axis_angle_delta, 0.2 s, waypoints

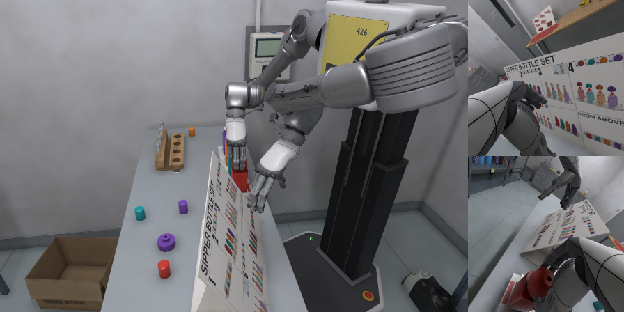R 429 -112 150, 0 0 -100, 50 86 0, 47, tips 13 18 134, 26 81 136, 7 80 136, -11 43 71. L 484 141 208, 0 0 -100, -94 -34 0, 104, tips 9 10 133, 25 -112 135, 6 -113 135, -11 -113 131. Base. Camera 858 657 696, -40 -76 -51, -89 46 1

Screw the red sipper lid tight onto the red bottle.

right position: 0.0 0.0 0.0; rotation: 0.81 0.39 -0.43 0.2; gripper: 3.2; thumb: 0.0 0.4 0.0; index: 0.0 -0.3 0.0; middle: 0.0 -0.3 -0.1; ring: 0.0 0.0 0.0
left position: 0.0 0.0 0.0; thumb: 0.0 0.0 0.0; middle: 0.0 0.0 0.0; ring: 0.0 0.0 0.0
base: 0.0 0.0 0.0
